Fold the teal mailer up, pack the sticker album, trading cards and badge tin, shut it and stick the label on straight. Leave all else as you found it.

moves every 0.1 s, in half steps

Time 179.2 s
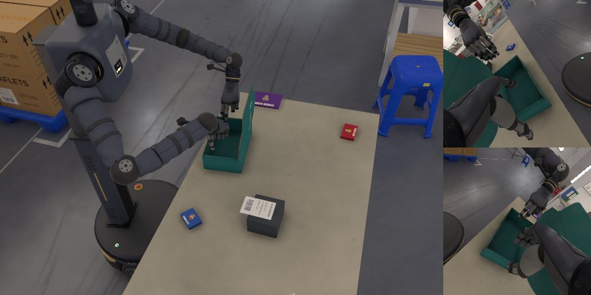C545 R474774530499600501524499597046t515516624i521577625m504577625r488578621l473580609e410727457 L487786587500600500523500597096t515512623i524394624m506394625r490460566l478461560e439737664

hold
hold
B505500500
B515500500
B522500500
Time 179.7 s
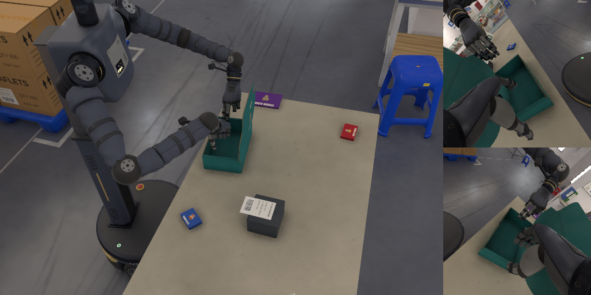C545 R475773530499600501524499597046t515516624i521577625m504577625r488578621l473580609e412727456 L489785587500600500523500597096t515512623i524394624m506394625r490460566l478461560e441737664

B519500500
hold
hold
hold
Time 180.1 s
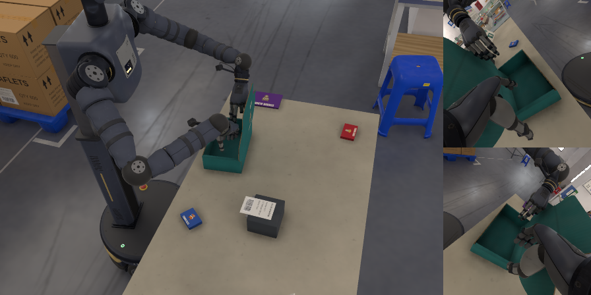C545 R482774529498600501524499597046t515516624i521577625m504577625r488578621l473580609e417727456 L495786586499600500523500597096t515512623i524394624m506394625r490460566l478461560e447737663

hold
hold
hold
hold
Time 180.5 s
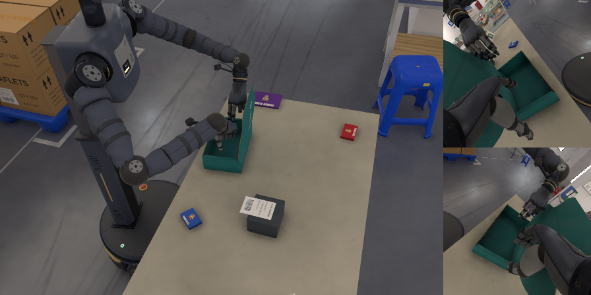C545 R481774529499600501524499597046t515516624i521577625m504577625r488578621l473580609e417727456 L495786586499600500523500597096t515512623i524394624m506394625r490460566l478461560e446737663

hold
hold
R481486467500506500500t500493500i500507500m500507500r500506500l500507500 L495500513500484500500
R471478432498512500500r500507500 L498504526502468500500
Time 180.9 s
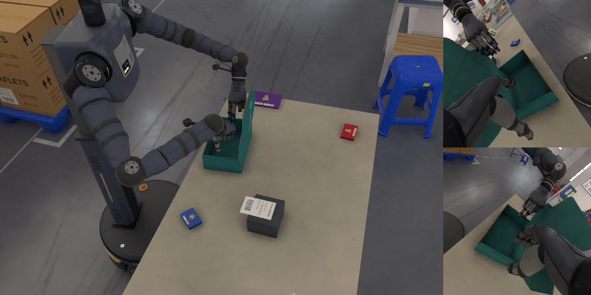C545 R479772525499600501527500596052t515514625i521580626m504580625r488581621l472584610e415726454 L494786589499600500515500599096t515512623i524394624m506394625r490460566l478461560e445737664

R464472416498514498500i500506500m500506500 L497506532502464500500
R462472417500514498500 L493504531500464498500
R462472417500514500500 L493504531500462498500
R466474426498514500500 L495504532502462500500
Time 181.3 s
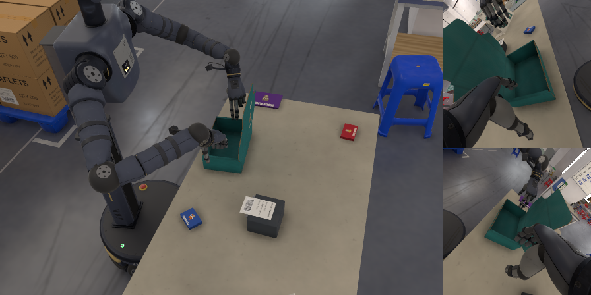C545 R470766507500600500537500593059t515510624i521584626m504584625r488585621l473587609e400718442 L493787595500600501487499599096t515512623i524394624m506394625r490460566l478461560e437737673

R480484454 L497504532502464500500
R493494484 L497504532502464500500
L497506532502464500500
L501504531500464500500
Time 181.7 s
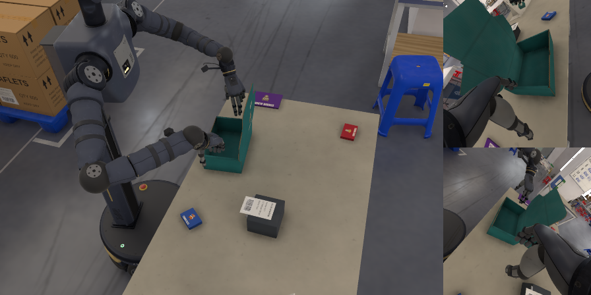C545 R469765503500600500539500592059t515510624i521584626m504584625r488585621l473587609e394714439 L492788602499600502461498592096t515512623i524394624m506394625r490460566l478461560e431735680

L501504531500462500500
L501504531502462500500
L503504531502464500500
L507504530502464500500
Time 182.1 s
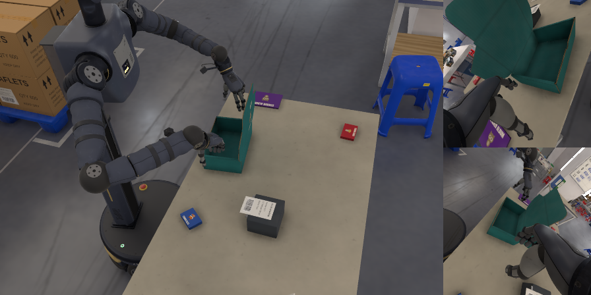C545 R469765503500600500539500592059t515510624i521584626m504584625r488585621l473587609e395714439 L493788609498600502437497577096t515512623i524394624m506394625r490460566l478461560e425735684

L512504529502462502500
L512504529502462502500
L514504528502464500500
R500500500 L517502526502464500500
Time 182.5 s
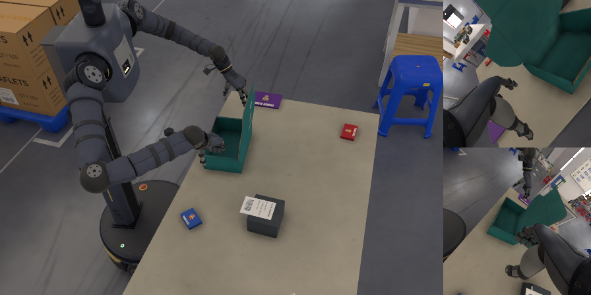C545 R469765503500600500539500592059t515510624i521584626m504584625r488585621l473587609e395714439 L496789615496600502418496557096t515512623i524394624m506394625r490460566l478461560e421736684

L519504525502464502500
L521504523502462500500
L521504523500462500500
L522502521500464500500
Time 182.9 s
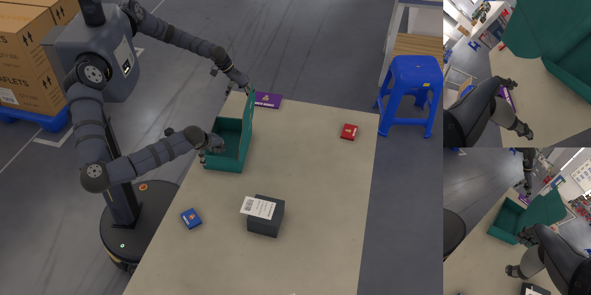C545 R469765503500600500539500592059t515510624i521584626m504584625r488585621l473587609e395714439 L500790620495600501406495535096t515512623i524394624m506394625r490460566l478461560e420739682

L524502522502464502500
L524502520502464502500
L526502520502464500500
L526502520500464500500
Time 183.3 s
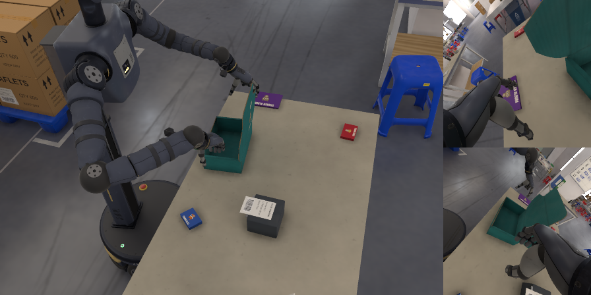C545 R469765503500600500539500592059t515510624i521584626m504584625r488585621l473587609e395714439 L506791625493600500400493505096t515512623i524394624m506394625r490460566l478461560e421743677

L524502520500462502500
L525502518502462502500
L527502518502464502500
L527502518500464500500
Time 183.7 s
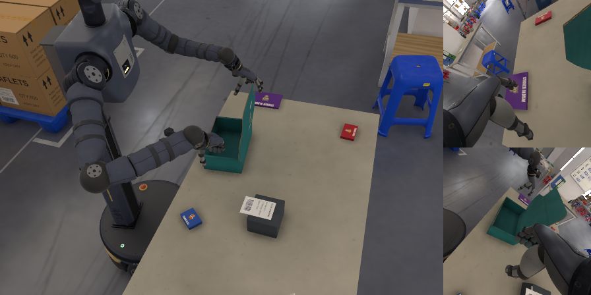C545 R469765503500600500539500592059t515510624i521584626m504584625r488585621l473587609e395714439 L512791629492600498403492477096t515512623i524394624m506394625r490460566l478461560e424747671

L525502518500464500500
L525502518500464502500
L527502518500462502500
L527502518500462500500
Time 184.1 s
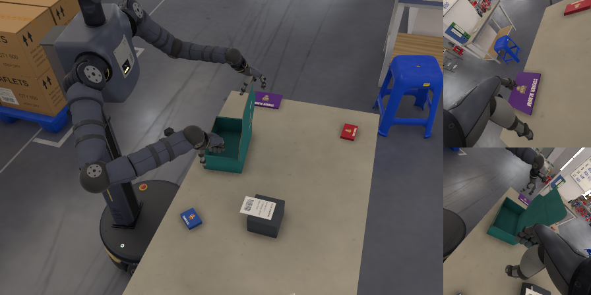C545 R469765503500600500539500592059t515510624i521584626m504584625r488585621l473587609e395714439 L517791632492600495412491454096t515512623i524394624m506394625r490460566l478461560e428749664

L524502520500464500500
L526502520500464502500e531496474
L526502520500464502500
L527500518500464500500
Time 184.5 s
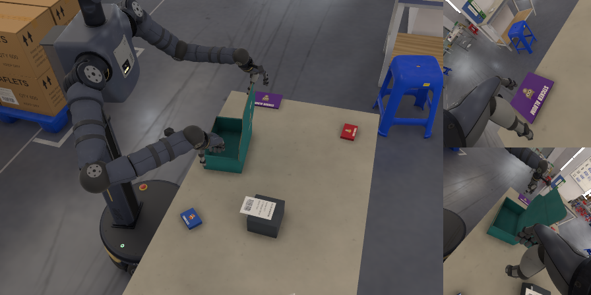C545 R469765503500600500539500592059t515510624i521584626m504584625r488585621l473587609e395714439 L522792637493599492428490432096t515512623i524394624m506394625r490460566l478461560e434749658

L525502518500462500500
L525502518500462502500
L525502518500464502500
L526502520500464500500
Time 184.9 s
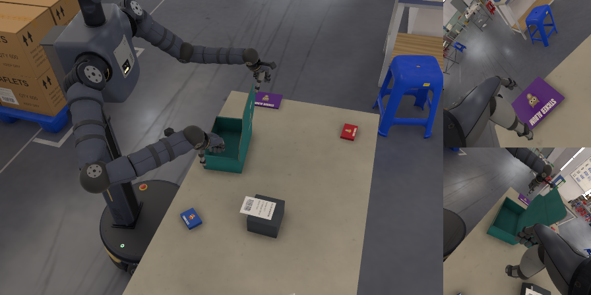C545 R469765503500600500539500592059t515510624i521584626m504584625r488585621l473587609e395714439 L529792641495599490453488413096t515512623i524394624m506394625r490460566l478461560e441748651

L524506520500466500500
L521512515498468500500
L512538509500480500500
L503560503
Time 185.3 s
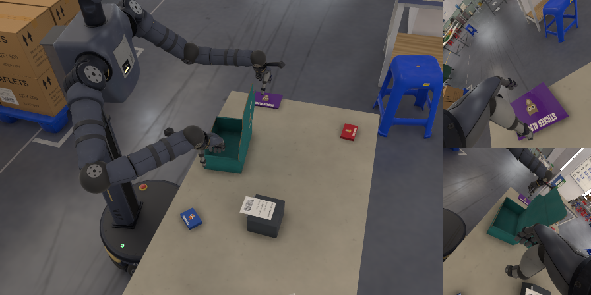C545 R469765503500600500539500592059t515510624i521584626m504584625r488585621l473587609e395714439 L532796644497599488470488405096t515512623i524394624m506394625r490460566l478461560e447745645

L500546500
hold
hold
hold
L498514500
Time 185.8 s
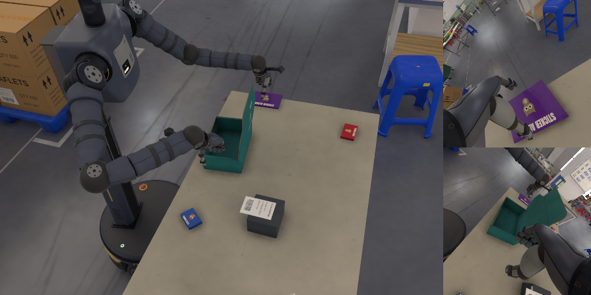C545 R469765503500600500539500592059t515510624i521584626m504584625r488585621l473587609e395714439 L532802644497599489470488405096t515512623i524394624m506394625r490460566l478461560e447745643

L498530498
L498536498
L501532496
L497520493
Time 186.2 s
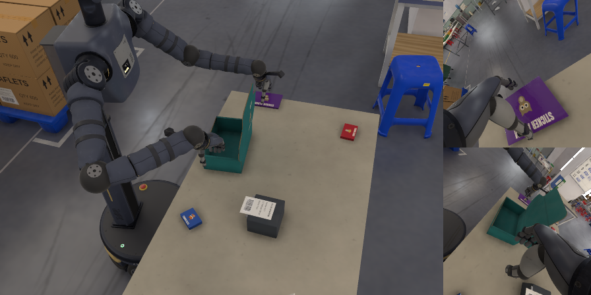C545 R469765503500600500539500592059t515510624i521584626m504584625r488585621l473587609e395714439 L532808643496599489470488405096t515512623i524394624m506394625r490460566l478461560e447746641

L496508489
L495502487
L495500487
L496504489507502497500
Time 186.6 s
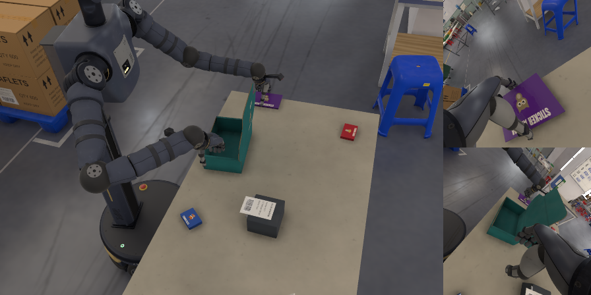C545 R469765503500600500539500592059t515510624i521584626m504584625r488585621l473587609e395714439 L531810641497599489470488405096t515512623i524394624m506394625r490460566l478461560e447747640

L497508493513502495500
L499510496517500496500
L499510496515500495500
L500506498511500496500
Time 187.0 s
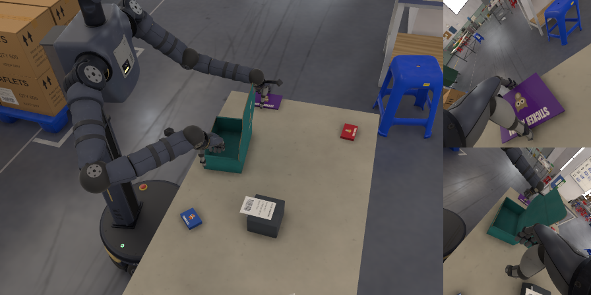C545 R469765503500600500539500592059t515510624i521584626m504584625r488585621l473587609e395714439 L531812640500600500469500405096t515513623i524394624m506394625r490460566l478461560e446747637

hold
L500500500
Li500505502m500504500
Lm500505500
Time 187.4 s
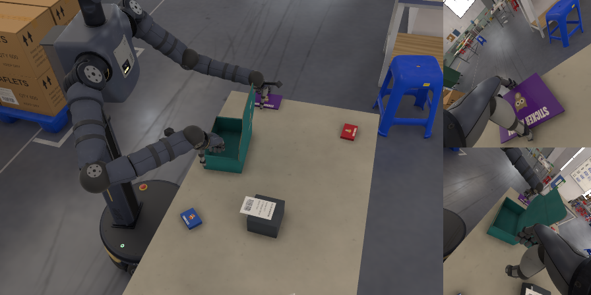C545 R469765503500600500539500592059t515510624i521584626m504584625r488585621l473587609e395714439 L531812640501600502469502405096t515514622i524394624m506395625r490460566l478461560e446748637

hold
Lt500493502i499505501m500501500r500499499
Lt500486504i499506502m500502501r500500497l500500498
Lt500481505i499508502m500505501l501500497
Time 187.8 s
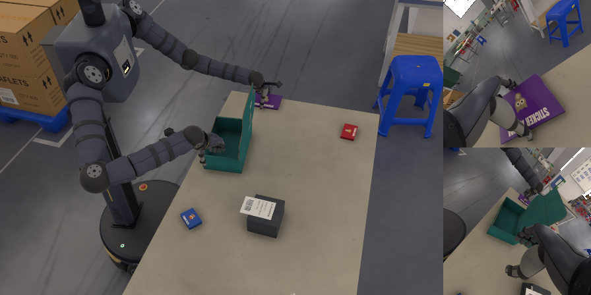C545 R469765503500600500539500592059t515510624i521584626m504584625r488585621l473587609e395714439 L531812640501600502469502405096t515513623i524395625m506396625r490460565l478461559e446748637

Lm500506501r500500497
Li500510503m500507501r500500497l501499497
Lt501484504r500500497
Lr500500497l500500498
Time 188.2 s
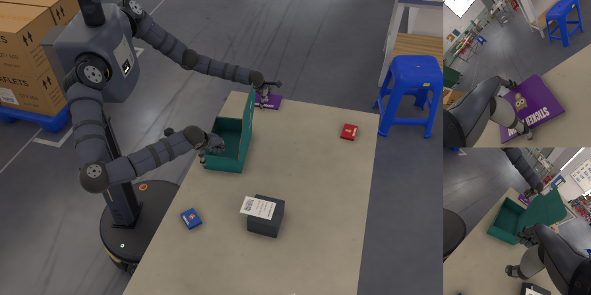C545 R469765503500600500539500592059t515510624i521584626m504584625r488585621l473587609e395714439 L531812640501600502469502405096t515512623i524396625m506396626r490460561l479460555e446748637

Lr500500497l500500498
L500500500
L500482500r500499497l500499498
L500458502500502500500e497500522
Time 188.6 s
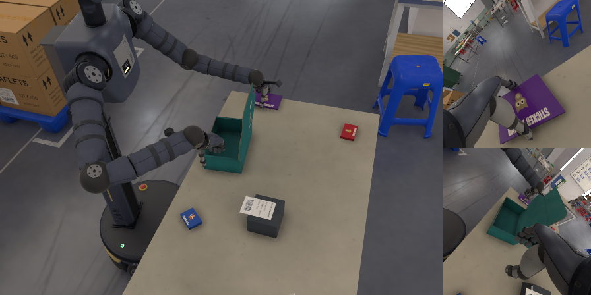C545 R469765503500600500539500592059t515510624i521584626m504584625r488585621l473587609e395714439 L531810640501600502469502405096t515512623i524396625m506396626r490460558l478459553e446748637

L500432502500508500500e491498537
L498416500500518500500r500499499l500499498
L489408493500526500500
L475410484500532500500
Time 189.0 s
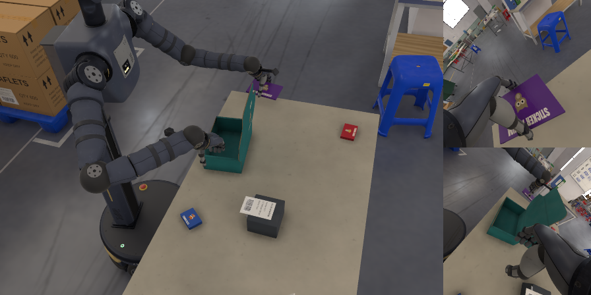C545 R469765503500600500539500592059t515510624i521584626m504584625r488585621l473587609e395714439 L529792639501600502455502411096t515512623i524396625m506396626r490459557l478458551e443748646

L452432466500534500500r499499499
L432458449500534500500
L421480441500534500500
L418492438500534502500e450516530
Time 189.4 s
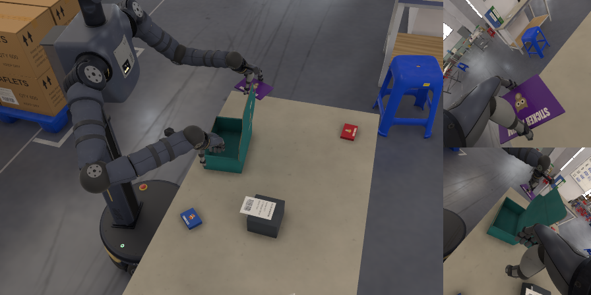C545 R469765503500600500539500592059t515510624i521584626m504584625r488585621l473587609e395714439 L515783628502600502434503425096t515512623i524396625m506396626r490458556l478458551e434752654

L416498438500534502500
L417500440500534500500
L416502438500534500500
L416500438500532502500
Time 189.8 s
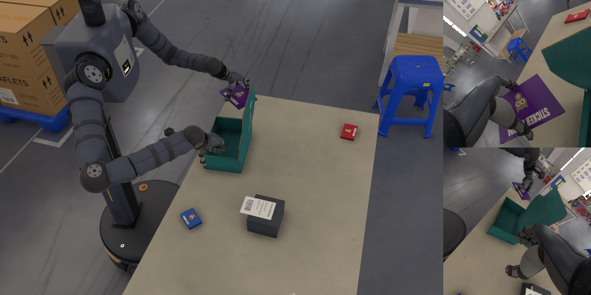C545 R469765503500600500539500592059t515510624i521584626m504584625r488585621l473587609e395714439 L496783615502600502417503445096t515512623i524396625m506396626r490458556l478458551e423755659

L416500438498532502500
L418500438498534502500e470504514
L423500435500534500500e478504507
L430500429500534500500e485508493
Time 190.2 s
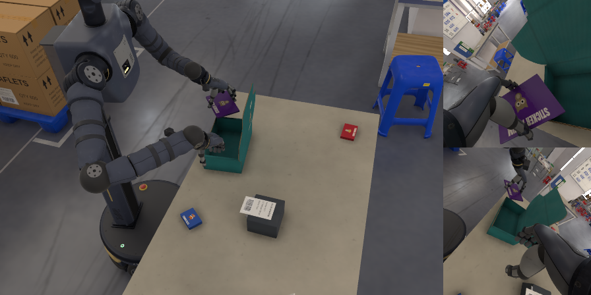C545 R469765503500600500539500592059t515510624i521584626m504584625r488585621l473587609e395714439 L479783601503600501406503467096t515512623i524396625m506396626r490458556l478458551e416756661

L447502416500534502500e500514473
L471500405500534502500e516514457
L502498402500534500500e533510444
L524500403500534500500e546504441
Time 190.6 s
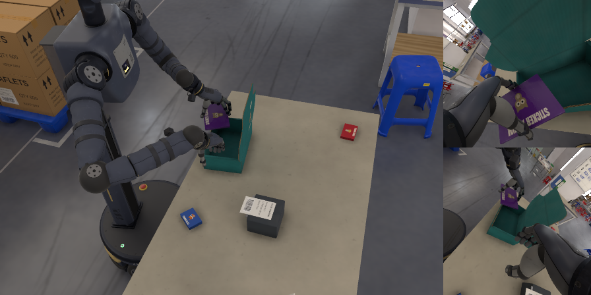C545 R469765503500600500539500592059t515510624i521584626m504584625r488585621l473587609e395714439 L475783581502600501400502492096t515512623i524396625m506396626r490458556l478458551e419759653

L540502405500532502500e552498442
L546504408498532502500e552494444
L541518419498534500500t500483504i499508502r500499500
L533534436498532500500
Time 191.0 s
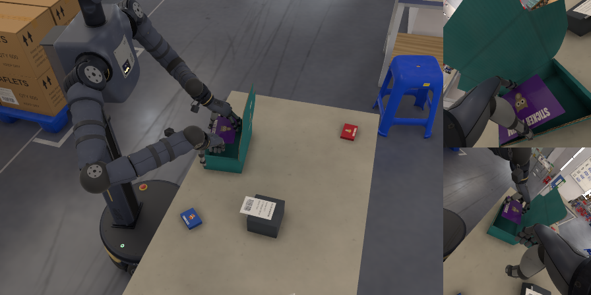C545 R469765503500600500539500592059t515510624i521584626m504584625r488585621l473587609e395714439 L483786562502600500402502517096t515512623i524397625m506396626r490458556l478458551e429758641

L521526464498520500500
hold
hold
hold
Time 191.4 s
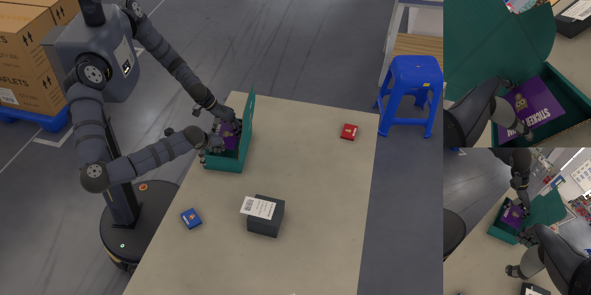C545 R469765503500600500539500592059t515510624i521584626m504584625r488585621l473587609e395714439 L485789559502600499403502523096t514513623i524397625m506397626r490457556l478458551e431757639

hold
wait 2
L502500500
hold
hold
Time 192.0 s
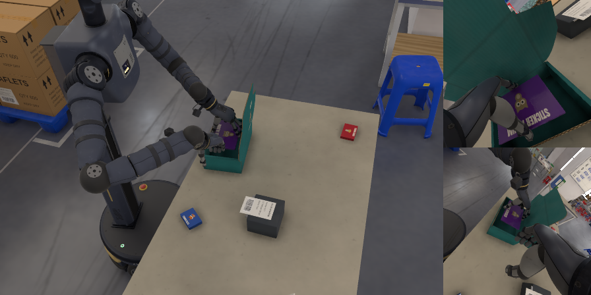C545 R469765503500600500539500592059t515510624i521584626m504584625r488585621l473587609e395714439 L485789559502600499403502523096t514513623i524397625m506397626r490457556l478458551e431757639

hold
L500528500
L500558500t502482504i500506501
L500572500
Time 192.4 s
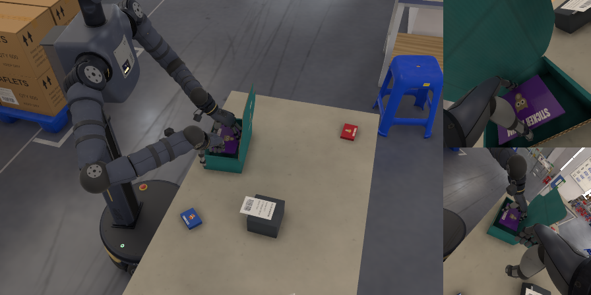C545 R469765503500600500539500592059t515510624i521584626m504584625r488585621l473587609e395714439 L486797559502600499403502523096t515513623i524397625m506397626r490457556l478458551e429758639

L502566500
L500554500e492504500
L500542500e496502499
L502534500e497502497
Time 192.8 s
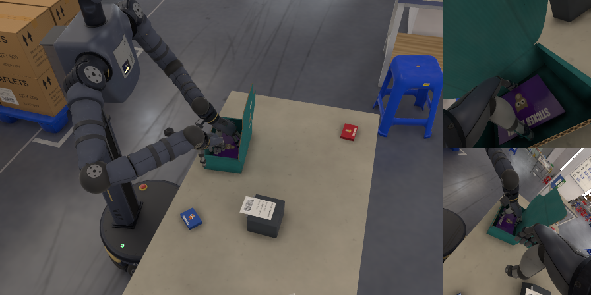C545 R469765503500600500539500592059t515510624i521584626m504584625r488585621l473587609e395714439 L486808559502600499403502523096t515513623i524397625m506397626r490457556l478458551e427759639

L500528500
L500516502
hold
hold
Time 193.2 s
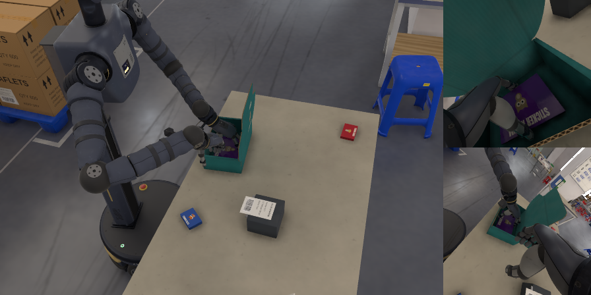C545 R469765503500600500539500592059t515510624i521584626m504584625r488585621l473587609e395714439 L486811559502600499403502523096t516513623i524397625m506397626r490457556l478458551e426760639

Lt500491502i500503501m500503500
Lt499500500i500499500m499500500
L502496498503500507500t500499500m500499500
L509484498504498517500t500499500
L511470498504500519500
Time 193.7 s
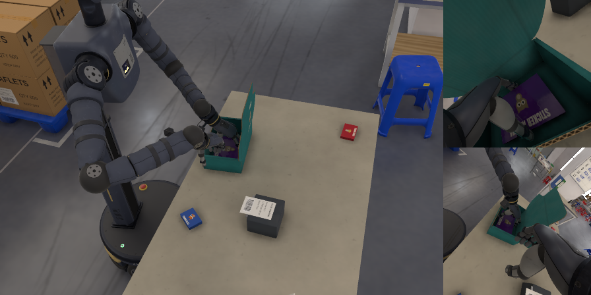C545 R469765503500600500539500592059t515510624i521584626m504584625r488585621l473587609e395714439 L486810559497600501403497522096t515513623i524396625m506396626r490457556l478458551e428759637

L505456497i500499499r500501501l500501501
L500442500502500502500m500499500r500503503
L498426502i500498499m500498499r500502506l501502505
L500416500t500500501r500500505l501501503e527486500
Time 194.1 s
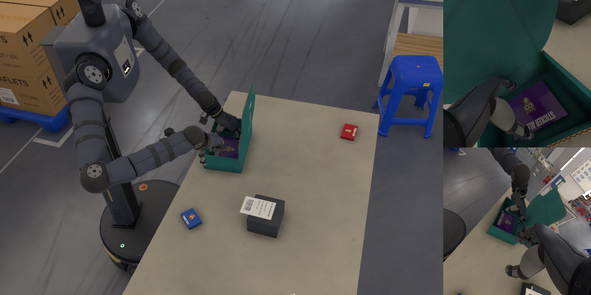C545 R469765503500600500539500592059t515510624i521584626m504584625r488585621l473587609e395714439 L487798559492600502403492522096t515513622i524399626m506395626r490460559l478459553e432757636

L500414500r500500504l501501506e530482497
L500434500
L500468500r500500502l500501504
Lr500500502l500500502
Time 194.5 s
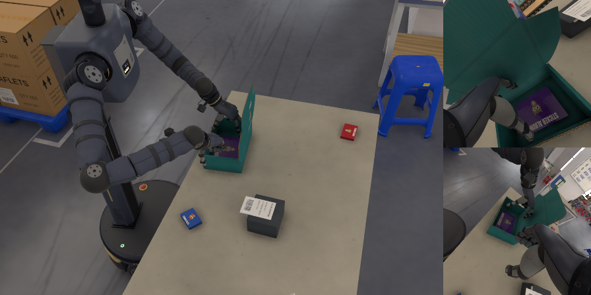C545 R469765503500600500539500592059t515510624i521584626m504584625r488585621l473587609e395714439 L487784559492600502403492522096t515513623i524399626m506394625r490460563l479461558e436755636

L500500500r500500502
Lr500500502
R518498484 L505498524500498500500t500491502i500506500m500509500
R552494454 L511496568500494500500i500508500m500512500
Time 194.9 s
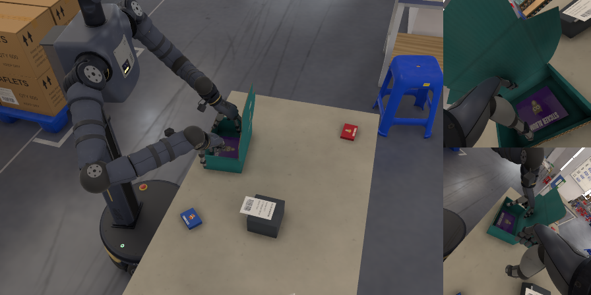C545 R470765501500600500539500592059t515510624i521584626m504584625r488585621l473587609e395714439 L487784560492600502403492522096t515511623i524399626m506396625r490460566l478461559e436755637

R577488434 L516496600500490500500m500506500
R584488429 L516494608500488500500i500502499m500505500
R584490429 L516494608500488498500e478482585
R583488427 L516494608500488498500t500502499m500501500e478476585
